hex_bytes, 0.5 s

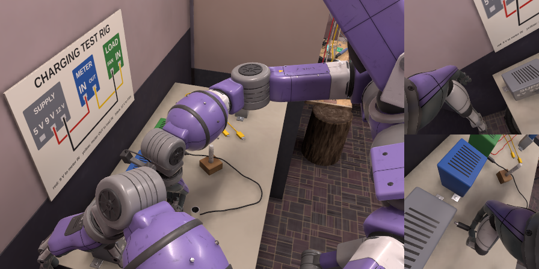R -93 681 500, -18 84 -52, 32 55 77, 0, tips 17 37 106, 19 52 108, 7 45 63, -10 43 56. L -194 539 319, 0 100 0, 99 0 -12, 96, tips 15 12 123, 21 -106 124, 4 -106 125, -13 -107 122. Base. Camera 732, 0 64 77, 100 0 0

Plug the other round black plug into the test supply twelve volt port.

810800832819829842FF17FF7D18178008318197F47F381B7FF7FD811800800800800800800000800800800800800800800800800800800800800800800
